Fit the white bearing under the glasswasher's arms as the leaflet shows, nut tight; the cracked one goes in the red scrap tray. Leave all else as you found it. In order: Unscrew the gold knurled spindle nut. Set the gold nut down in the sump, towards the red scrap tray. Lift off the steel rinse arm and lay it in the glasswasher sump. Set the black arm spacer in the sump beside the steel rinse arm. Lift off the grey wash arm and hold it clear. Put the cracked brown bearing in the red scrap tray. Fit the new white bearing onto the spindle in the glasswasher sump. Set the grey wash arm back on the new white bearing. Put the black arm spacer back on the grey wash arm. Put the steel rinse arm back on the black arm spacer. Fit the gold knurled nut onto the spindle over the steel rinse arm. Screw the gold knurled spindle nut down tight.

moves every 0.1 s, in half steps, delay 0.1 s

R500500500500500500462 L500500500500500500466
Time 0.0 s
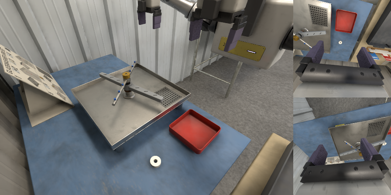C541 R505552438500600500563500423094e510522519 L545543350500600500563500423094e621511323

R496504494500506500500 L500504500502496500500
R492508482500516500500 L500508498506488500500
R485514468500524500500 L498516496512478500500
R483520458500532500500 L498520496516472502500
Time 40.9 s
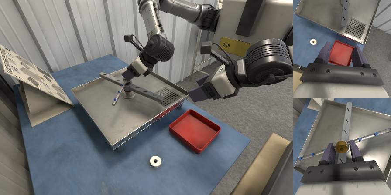C541 R481586384431567525534500594042e508526449 L539576342443571541559500581060e645532304

hold
R500500500500498500474
hold
hold
hold
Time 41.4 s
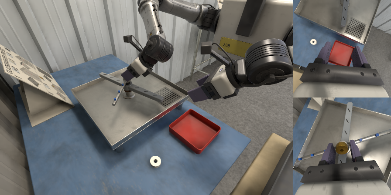C541 R480586384430567525534500594042e507526449 L539576342443571541559500581060e645532304

hold
hold
hold
hold
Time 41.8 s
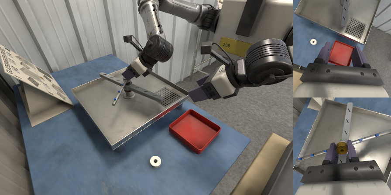C541 R480586384430567525534500594029e508526449 L539576341443571541559500581060e645532304

R502496500
R500480500
R504464500500502498500
R528462499492510490500
R556470501486518480500e504480510
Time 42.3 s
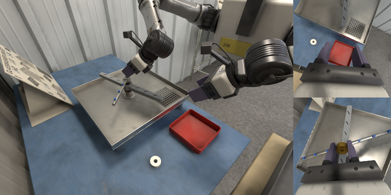C541 R483580384433570525536501593029e508523450 L539576341443571541559500581060e645532304

R582484502481520474500e502486508
R596494502481522474500e500492508
R604502502481524472500e498500504
R604504502479524472500e498502504
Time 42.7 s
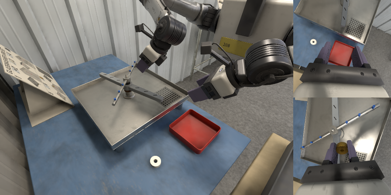C541 R499578384448582524549505587029e508521452 L539576342443571541559500581060e644532304

R600512502479522472500e494508506
R592520502479522472500e492516504
R578534500481524470500e486528506
R564548499481524470500e482536510
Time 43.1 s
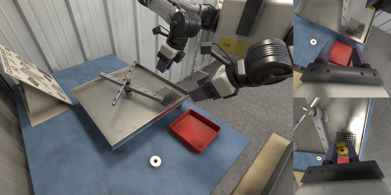C541 R521582385472595516565506575029e507524453 L539576342443571541559500581060e644532304

R544566497479522472500e478548513
R526582497479522472500e472562521
R514592498479522472500e473570525
R506594496481520476500
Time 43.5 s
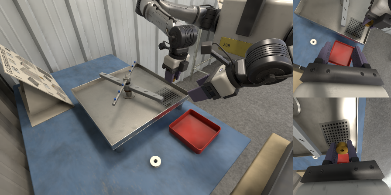C541 R528598384493600505578502563029e502536457 L539576341443571541559500581060e644532304

R502580498488512484500
R502560500
R500538500
R500524500
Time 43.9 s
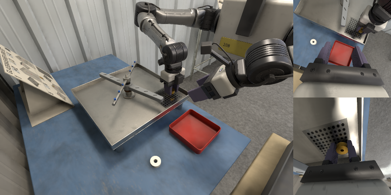C541 R528611384500600500581500559029e499546458 L539576341443571541559500581060e645532304

hold
hold
R500500500
hold
R500500500500502500512
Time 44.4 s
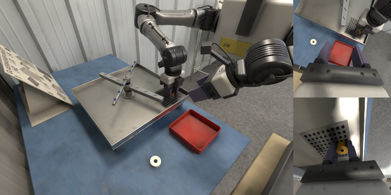C541 R528613384500600500581500559029e499547458 L539576341443571541559500581060e645532304

hold
hold
hold
hold
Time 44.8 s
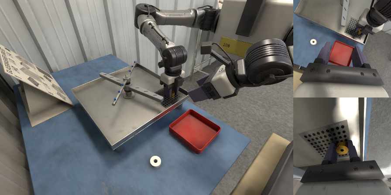C541 R528613384500600500581500558036e499547458 L539576341443571541559500581060e645532304

hold
R500498500
R500484500
R500464500500502500505
R498436500500510500500e504460508
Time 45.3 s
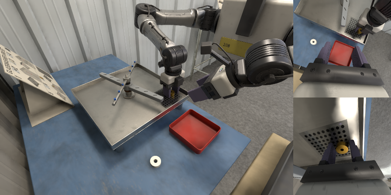C541 R528612384500600500581500558041e499546458 L539576341443571541559500581060e645532304

R498414500500522500500e508446508
R494402498500530500500e508444512
R488404498500532500500e508450514
R470416501500534500500e506460518
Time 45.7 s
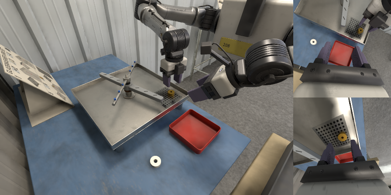C541 R528595384500600500589500546046e501536460 L539576341443571541559500581060e645532304

R448436501502536500500e504470518
R424458502502536500500e500484518
R406476502500534500500e496498518
R398492502500532500500e494508514
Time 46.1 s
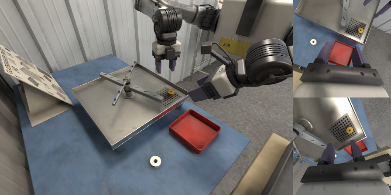C541 R515580384500600500598500519046e501530465 L539576341443571541559500581060e644532304

R398500502500532500500e496510506
R396502500500532500500e498508500
R398504500500530502500
R404512502500530502500
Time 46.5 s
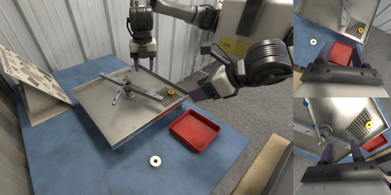C541 R493580384501600500600499496046e501532465 L539576342443571541559500581060e645532304

R420526502500530502500
R454544501500518502500
R484556498500506502500
R500550498
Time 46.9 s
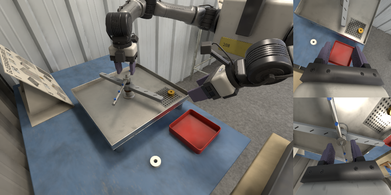C541 R479584385500600500598500479046e500536464 L539576341443571541559500581060e645532304

R502534500
R500516500
hold
hold
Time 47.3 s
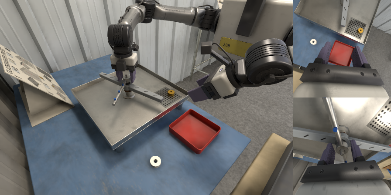C541 R479592384500600500598500479046e499540464 L539576341443571541559500581060e644532304

hold
R500500500500500500471
hold
hold
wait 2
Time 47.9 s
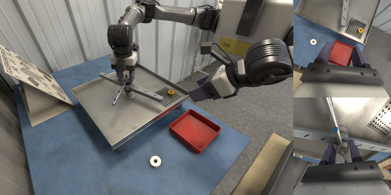C541 R479592384500600500598500479032e499540464 L539576341443571541559500581060e644532304

hold
R500492500
R500478500
R500460500e506474502
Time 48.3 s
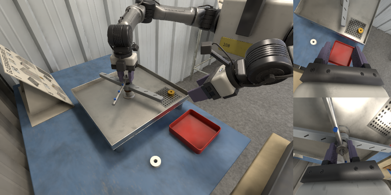C541 R479591385500600500598500479031e499539464 L539576341443571541559500581060e645532304

R500448498
R514448510500492500500
R539458529500478500500
R563472549500466500500
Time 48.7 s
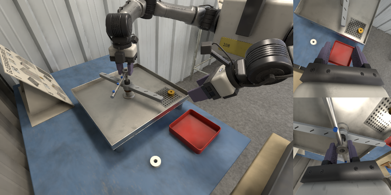C541 R481581386499600500599500483031e500533467 L539576341443571541559500581060e645532304

R579488562500462498500e494488570
R581508562502462498500e496494568
R573526554502460498500e495506556
R555550541500460498500e493522540
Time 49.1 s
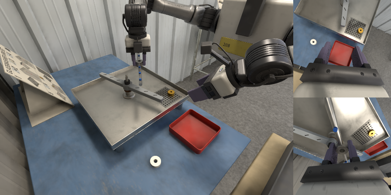C541 R497581398500600500599500510031e499532481 L539576342443571541559500581060e644532304

R535574527500460500500e491536524
R518594516502462500500e490544508
R508602506500464500500e490550500
R502594500500472498500e492544494
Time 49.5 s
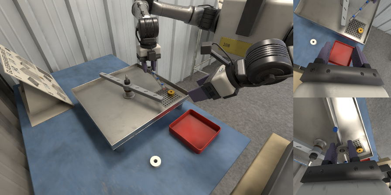C541 R504594403500600500594500535031e497538484 L539576342443571541559500581060e645532304

R500574500
R500548500
R500530500
R500514500
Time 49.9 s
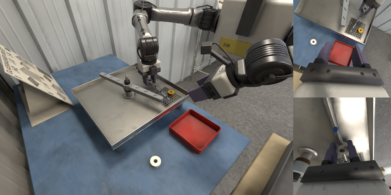C541 R504610403501600500588499547031e496546483 L539576341443571541559500581060e645532304

R500504500
hold
R500500500
hold
R500500500500500500512
hold
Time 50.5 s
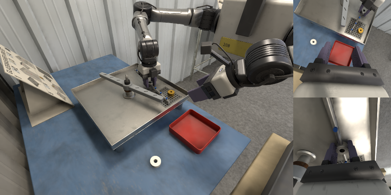C541 R504612403500600500589500547031e496547482 L539576341443571541559500581060e644532304

hold
hold
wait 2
R500490500
R500472500
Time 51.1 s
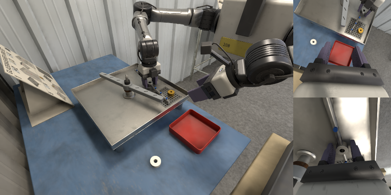C541 R504612403500600500589499547043e496547482 L539576341443571541559500581060e645532304

R500446500500498500497
R500420500500494500500
R496404498500492500500e508452506
R492398494500492500500e510448502
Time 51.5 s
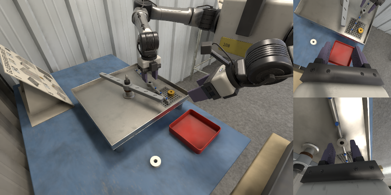C541 R504599403500600500587500549043e497540484 L539576341443571541559500581060e645532304

R476406481500492500500e510456488
R453426463500490500500
R435452449500490500500
R423478440500492500500
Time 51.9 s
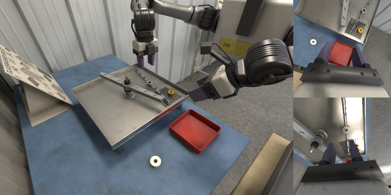C541 R497581398500600500584500555040e498534478 L539576342443571541559500581060e644532304

R421502440500492500500
R427518444500492502500e506514430
R447534459500494502500e505518448
R474550481e499524474
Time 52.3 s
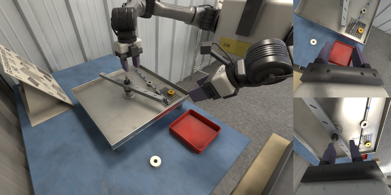C541 R483581387501600500581499559040e499536467 L539576341443571541559500581060e644532304

R492560496e496526496
R500556502
R500544500
R500532500
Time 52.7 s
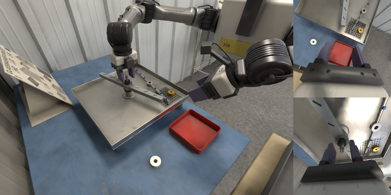C541 R480591384500600500580500560040e499541464 L539576342443571541559500581060e644532304

R500520500
hold
hold
hold
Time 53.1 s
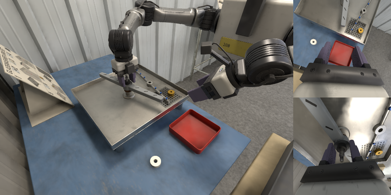C541 R480596384500600500580500560040e498543464 L539576341443571541559500581060e644532304

R500500500500500500471
R500500500
hold
hold
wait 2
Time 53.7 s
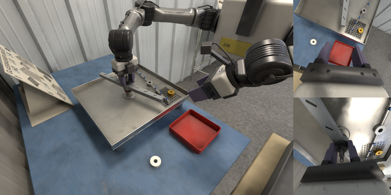C541 R480596384500600500580500560028e498543464 L539576341443571541559500581060e645532304

R500500500
hold
R500496500
R500478500
R500456500
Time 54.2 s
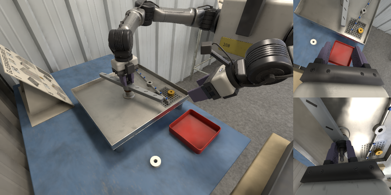C541 R479596384500600500580500560025e498543464 L539576341443571541559500581060e645532304

R500440500
R500434504
R501444530e501470528
R501460558e495474558
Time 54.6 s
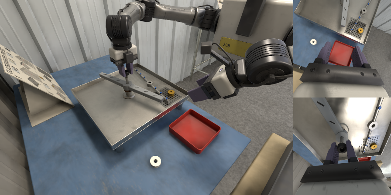C541 R480582386500600500580500560025e499537466 L539576341443571541559500581060e645532304

R500482584e492488584
R502500594e492500592
R502524590e494514590
R502546576e496524574
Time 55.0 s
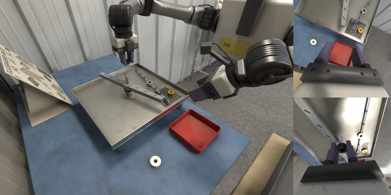C541 R480581405500600500580500560025e498536485 L539576342443571541559500581060e644532304

R501572550e495534548
R501588526e495538524
R500596508e494538506
R500590502e494538496
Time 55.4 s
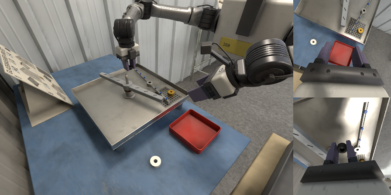C541 R480599412500600500580500560025e497544492 L539576341443571541559500581060e645532304

R500574500e496530494
R500558500
R500538500
R498524500
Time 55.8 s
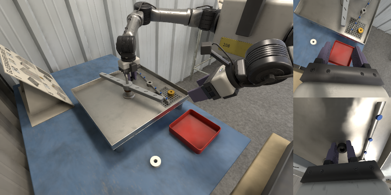C541 R480612412500600500580500560025e496549491 L539576342443571541559500581060e645532304

R498512500
R500504500
hold
hold
R502500500500498500512
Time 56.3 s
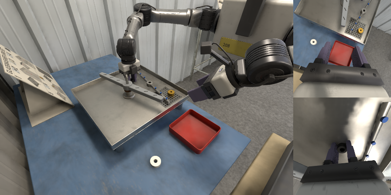C541 R480613412500600500580500560025e496550491 L539576341443571541559500581060e644532304

hold
R500500500500500500500
hold
hold
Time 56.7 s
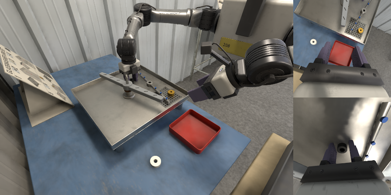C541 R480613412500600500580500560037e496550491 L539576341443571541559500581060e645532304

hold
R500492500
R500478500
R500452500500496500521
R500426500500492500500
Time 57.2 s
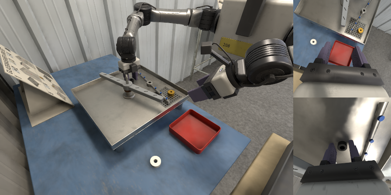C541 R480608412500600500579500561037e496548491 L539576341443571541559500581060e645532304

R500406498500486500500e506456504
R500400494500484500500
R499404478500482500500
R499418454500480500500
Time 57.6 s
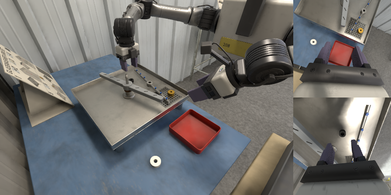C541 R480590411500600500573500568053e497541492 L539576342443571541559500581060e645532304

R498442428500480500500
R498470408500482500500e506480408
R500496404500484500500
R500514410500484500500
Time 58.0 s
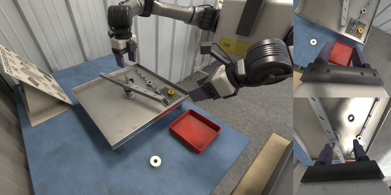C541 R479580393500600500562500579058e498536473 L539576341443571541559500581060e644532304

R501536436500488500500
R499556470
R498568494
R500570502e494530498
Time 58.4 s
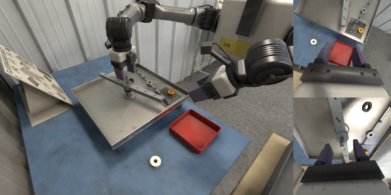C541 R479590384500600500557500582058e499541464 L539576341443571541559500581060e644532304

R500558502e496522500
R500542500
R500524500
hold
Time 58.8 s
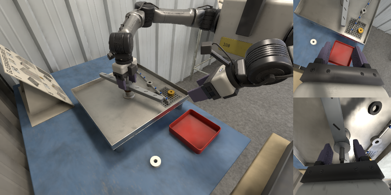C541 R480599384500600500558500582058e498545464 L539576341443571541559500581060e644532304

R498502500
hold
R500500500
R502500500500498500471
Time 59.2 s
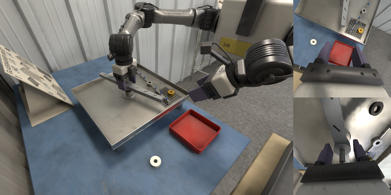C541 R479600384500600500558500582058e498546464 L539576341443571541559500581060e644532304

hold
R500500500
hold
hold
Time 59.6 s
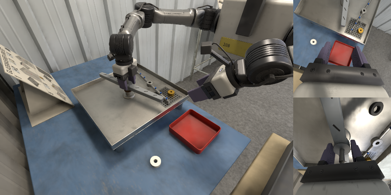C541 R480600384500600500557500582044e498546464 L539576341443571541559500581060e644532304

hold
R500490500
R500470500
R498450500
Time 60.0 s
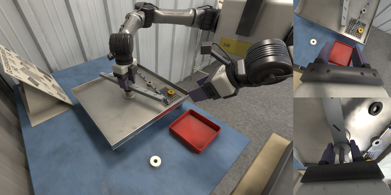C541 R480599384500600500557500582043e498545464 L539576341443571541559500581060e644532304

R498436500
R500432500e506466498 L490502508
R500432500e508462498 L472506521
R496440504500492500500 L449510535
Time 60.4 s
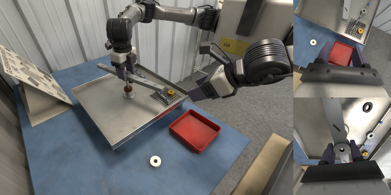C541 R480585384500600500557500582043e499540464 L538576343443571541559500581060e644532304

R492454512500478500500 L429512550
R487470522500468500500 L419514558
R481484534500464500500 L417516560
R477492543500462500500 L417516560e411498546
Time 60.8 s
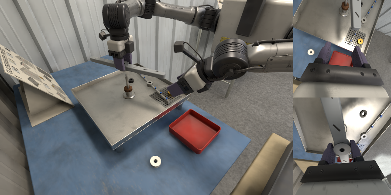C541 R478577388500600500542500591043e500536466 L523579353443571541559500581060e629532309

R475496545500462500500 L417516560
R475498547500462500500 L417516560
R473500549500462500500e495500540 L417516560
R473500549500462500500 L417518560
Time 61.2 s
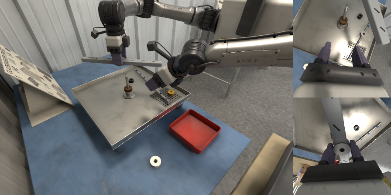C541 R472576399500600500511500599043e498537476 L503583367443571542559500581060e605534323

R473498547500462502500 L419524558
R473500549500462502500 L423536554
R473500549500462500500 L431548550
R473500549500462500500 L445552539
